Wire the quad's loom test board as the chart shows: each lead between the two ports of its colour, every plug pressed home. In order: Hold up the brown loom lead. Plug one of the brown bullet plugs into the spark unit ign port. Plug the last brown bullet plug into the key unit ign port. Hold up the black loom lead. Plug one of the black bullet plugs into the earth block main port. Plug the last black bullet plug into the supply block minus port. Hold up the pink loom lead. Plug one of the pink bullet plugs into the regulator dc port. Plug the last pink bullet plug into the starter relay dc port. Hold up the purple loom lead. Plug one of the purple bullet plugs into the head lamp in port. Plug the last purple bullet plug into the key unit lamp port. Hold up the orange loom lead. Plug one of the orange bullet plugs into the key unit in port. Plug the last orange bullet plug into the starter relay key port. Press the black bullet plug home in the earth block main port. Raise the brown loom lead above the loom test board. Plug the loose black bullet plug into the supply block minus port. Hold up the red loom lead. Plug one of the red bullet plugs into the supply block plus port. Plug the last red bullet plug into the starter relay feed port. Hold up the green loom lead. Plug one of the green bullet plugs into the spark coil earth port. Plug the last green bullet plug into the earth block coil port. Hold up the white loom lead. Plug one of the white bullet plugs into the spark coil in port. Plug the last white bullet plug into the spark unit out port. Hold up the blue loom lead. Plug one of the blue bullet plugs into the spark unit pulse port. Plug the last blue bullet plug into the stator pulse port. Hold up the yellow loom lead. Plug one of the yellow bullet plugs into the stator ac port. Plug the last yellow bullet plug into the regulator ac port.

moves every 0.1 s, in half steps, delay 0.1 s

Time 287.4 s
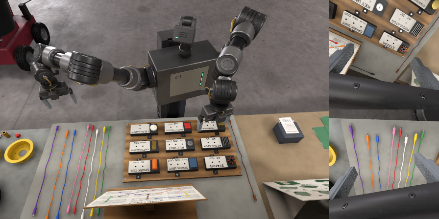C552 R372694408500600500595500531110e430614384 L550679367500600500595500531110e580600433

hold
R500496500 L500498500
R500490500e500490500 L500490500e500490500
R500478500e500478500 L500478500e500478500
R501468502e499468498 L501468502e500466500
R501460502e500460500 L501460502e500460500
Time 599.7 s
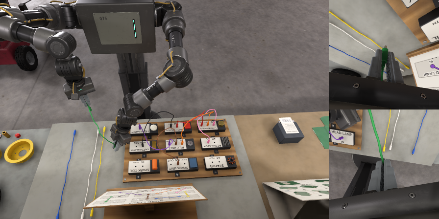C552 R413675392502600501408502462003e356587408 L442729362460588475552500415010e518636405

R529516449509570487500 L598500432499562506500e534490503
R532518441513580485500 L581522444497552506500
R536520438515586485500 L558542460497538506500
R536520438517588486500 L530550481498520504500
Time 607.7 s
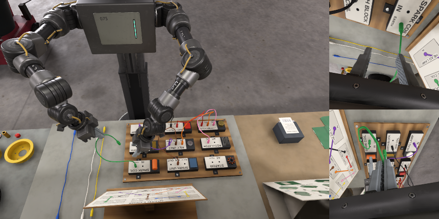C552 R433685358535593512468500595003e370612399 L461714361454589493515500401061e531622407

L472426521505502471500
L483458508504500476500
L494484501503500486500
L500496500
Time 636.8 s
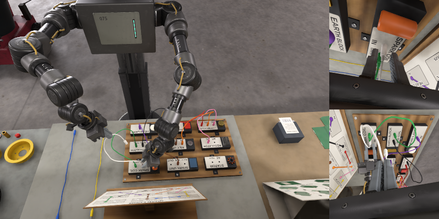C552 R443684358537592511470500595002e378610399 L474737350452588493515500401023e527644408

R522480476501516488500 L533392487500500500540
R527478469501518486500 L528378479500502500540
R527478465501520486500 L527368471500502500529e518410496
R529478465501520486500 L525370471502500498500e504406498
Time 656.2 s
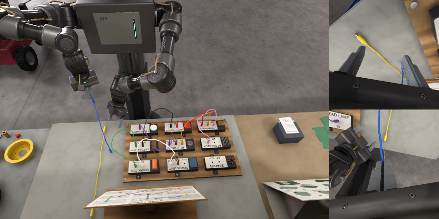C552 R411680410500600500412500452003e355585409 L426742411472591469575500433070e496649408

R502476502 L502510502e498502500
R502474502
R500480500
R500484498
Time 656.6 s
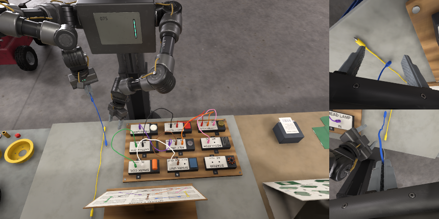C552 R411676411500600500412500452003e354583410 L427743411472591469575500433070e496649408

R500486498
hold
hold
hold
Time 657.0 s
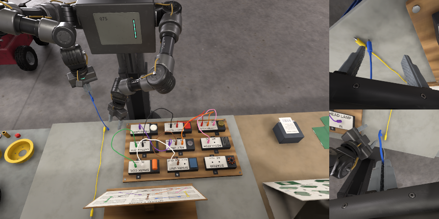C552 R411674410500600500412500452003e354581411 L427743411472591469575500433070e496649408

hold
hold
hold
hold
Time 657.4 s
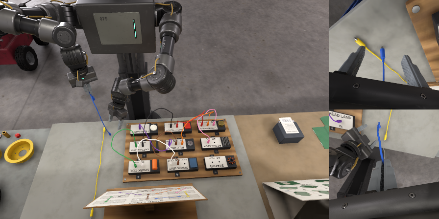C552 R411674410500600500412500452003e354581411 L427743411472591469575500433070e496649408

hold
hold
hold
hold
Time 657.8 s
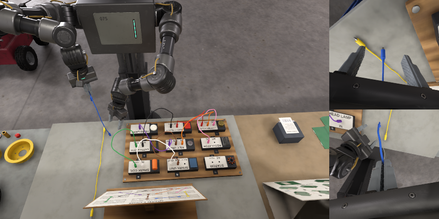C552 R411674410500600500412500452003e354581411 L427743411472591469575500433070e496649408

hold
hold
hold
hold
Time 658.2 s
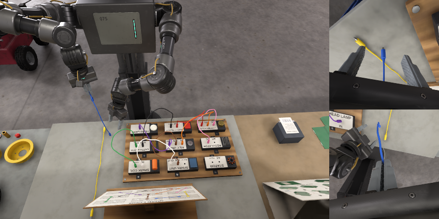C552 R411674410500600500412500452003e354581411 L427743411472591469575500433070e496649408

hold
L493512493502500498474
L486524481504500496500
L481534474506498495500
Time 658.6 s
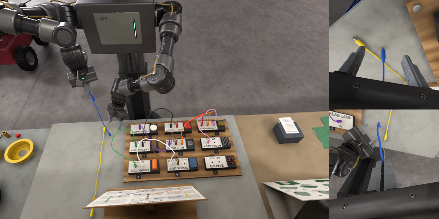C552 R411674410500600500412500452003e354581411 L425746409473592470575500433066e495651409

L479536468508498495500
L477532468506500495500
L477524472
L480516476502500498500
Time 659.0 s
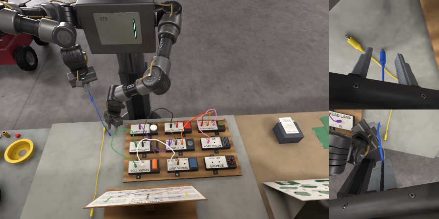C552 R411674410500600500412500452003e354581411 L421752403476593473575500434044e490654411

L482510482502500500460
L489504489500500500460
L496500496498500500460
L500500498498500500466
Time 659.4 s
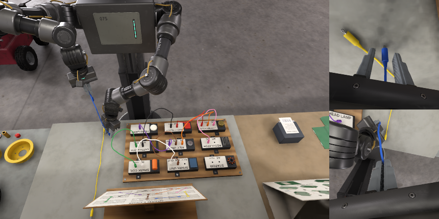C552 R411674410500600500412500452003e354581411 L418754400477594474575500434020e487655411

L502500500500500500500
hold
hold
hold
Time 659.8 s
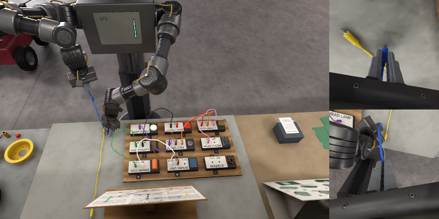C552 R411674410500600500412500452003e354581411 L418754400477594474575500434010e487655411

L502496500
L510480495
L521458490
L537430484
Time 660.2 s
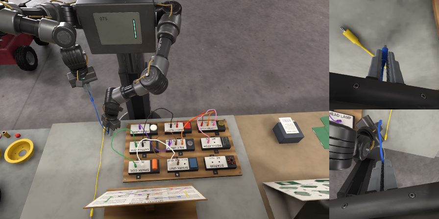C552 R411674410500600500412500452003e354581411 L420750399477594473575500434010e490652410

L550404477
L560386472e566410472
L564378472e568402477
L564378472e567398486
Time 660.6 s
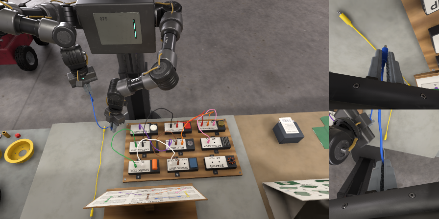C552 R411674410500600500412500452003e354581411 L432728394477593473575500434010e503636405

R502500500500502500500 L564376472
R517502492502510496500 L565378470
R538506480503522490500 L573384467502502500500
R567514463508538481500 L588400457500508500500
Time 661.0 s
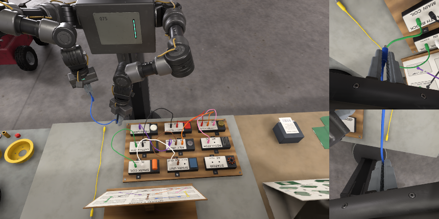C552 R414675408503600501409503459003e355583410 L445703388476593473575500433010e519617405

R590520449514550477500 L601422448500516502500e615444529
R605522442518560474500 L613452439500522504500e622470536
R612522437521562472500 L618476434501528506500e623494542
R614522437525564471500 L622494434501530506500e609508544
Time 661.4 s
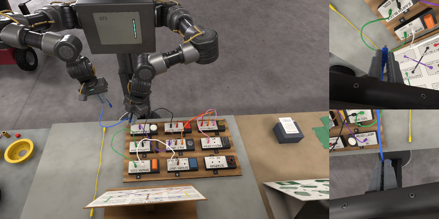C552 R434679397522597508403522499003e361594404 L467692377471593478564502423010e543610412

R614522437530564473500 L622496432499530508500e593510543
R611522439532562475500 L618498434497530508500e574510539
R610520437536560474500 L618498434495530507500e553504531
R612520437540558476500 L620500434495530507500
